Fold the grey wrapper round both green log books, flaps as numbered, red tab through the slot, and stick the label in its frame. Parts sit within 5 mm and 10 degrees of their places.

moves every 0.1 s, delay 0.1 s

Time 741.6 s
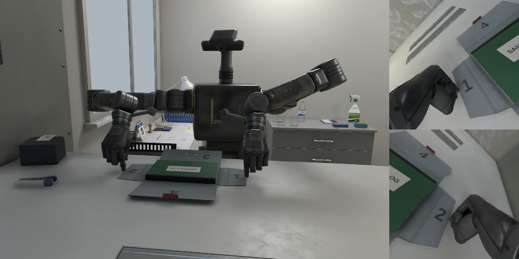C513 R442585485504600504487504401000t521544580i517547624m506543574r490540566l478538560e398541573 L541585472498600505513496599000t521456580i518455623m506457574r490460567l478462560e617512522

R506497500 L497495501i499496501
R506493500 L496491501
R507488499 L496487502i499496501
R508484500 L495485502i499495501
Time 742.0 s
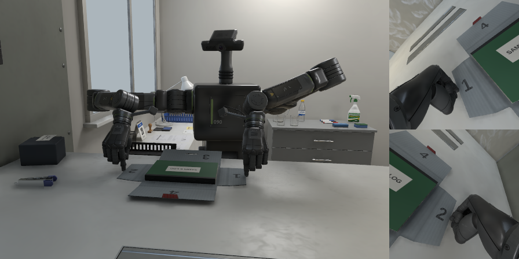C513 R442584486503600504486505401000t521544580i517551625m506543574r490540566l478538560e399541572 L541584472499600505512495599000t521456580i517454624m506457574r490460567l478462560e616511522

R511482500 L492482503
R514481499i500498499 L488481503i499495502e491489502
R518482498i500497499 L484482504
R522484497i500498499 L480484504
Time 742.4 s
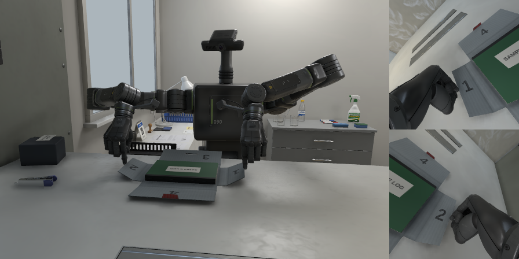C513 R444577485503600504486504401000t521544580i516552626m506543574r490540566l478538560e399539570 L539577473499600505512496599000t521456580i517451625m506457574r490460567l478462560e616508523

R524488497i500499500 L479488503i500498501
R525492497i500499500 L478493503i499496501
R518494499i500499500 L483495503i500498501
R509496500i500497499 L491497502
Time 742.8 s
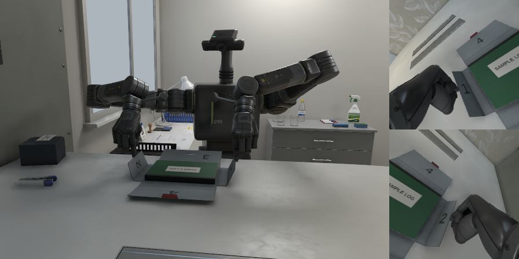C513 R452572484503600504487504401000t521544580i517549625m506543574r490540566l478538560e401536565 L532572474498600504513496599000t521456580i517452625m506457574r490460567l478462560e610505522

R497497501 L504499501
R488497503499500499500 L514500500500500502500
R484499504494501494500i500498499 L520501499496499508500i500499500
R485502505488502488500 L520503499492498516500e537509509
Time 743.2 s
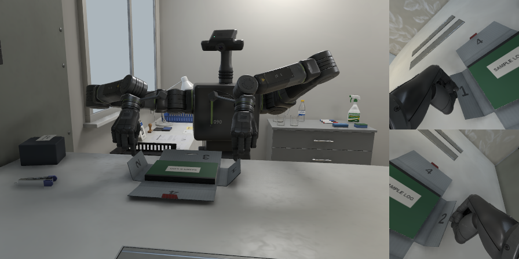C513 R450572484504600503487504401000t521544580i517547624m506543574r490540566l478538560e401536565 L533572473497600505513496599000t521456580i517449625m506457574r490460567l478462560e611505523

R487506505483503483500i500501500 L518506500489497522500i500502499
R488507505481504480500 L515507501487496525500i500503499
R489507504482504481500i500502501 L512507501488496523500i500503499
R490506502484504483500 L510506500490497520500
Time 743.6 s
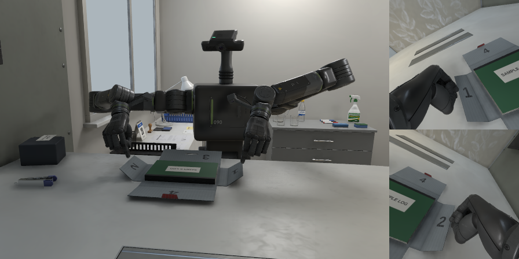C513 R445574485526595482482486403000t521544580i517547624m506543574r490540566l478538560e397544582 L538574472469594489507514599000t521456580i517453624m506457574r490460567l478462560e626511526

R495504501490502489500 L507504500493498513500i500501500
R498501500495501494500
L502500500499500502500i500499501
hold
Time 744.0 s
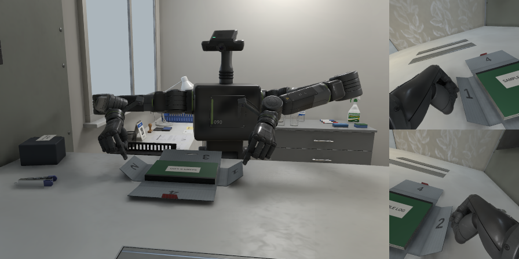C513 R444575485538587470477477405000t521544580i518548625m506543574r490540566l478538560e397547593 L540575472456588480502523597000t521456580i517454624m506457574r490460567l478462560e636521528

hold
L501499500
hold
L501499499
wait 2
